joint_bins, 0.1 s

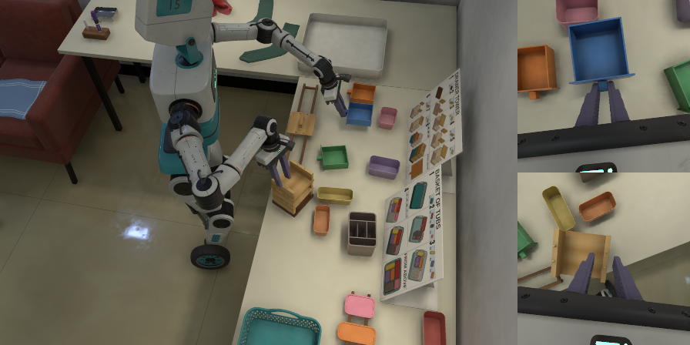R joints 110 75 -103 132 -96 94 -80, 376 -342 999, 19 -18 -97, -69 -72 0, 36. L joints 78 16 -87 64 66 -66 38, 655 76 872, 37 -9 -92, -24 -97 0, 17. Torso joints 382. Base. Camera 358 -1352 2470, -4 58 -81, 100 -3 -7

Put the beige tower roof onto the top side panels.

131 110 126 123 137 126 153 83 134 137 130 140 135 118 120 0 129 128 128 128
